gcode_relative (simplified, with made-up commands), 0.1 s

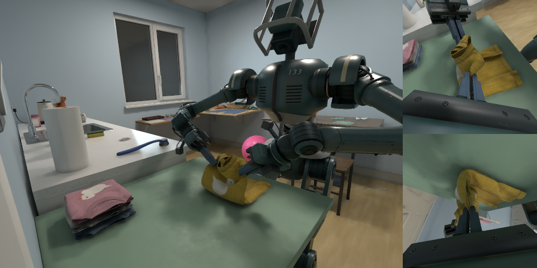R 438 -69 931, -2 79 -62, -84 -35 -42, 4. L 435 53 932, 1 -79 -62, -84 33 -43, 4. Base. Camera 897 369 1182, -66 -71 -23, -72 69 -5

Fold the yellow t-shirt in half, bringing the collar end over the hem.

T1 G91 G1 X-4.6 Y0.0 Z-1.7 A0.0 B-2.5 C1.8 S0.0
T2 G91 G1 X-5.1 Y-0.1 Z-1.9 A0.0 B-2.6 C-1.8 S4.0
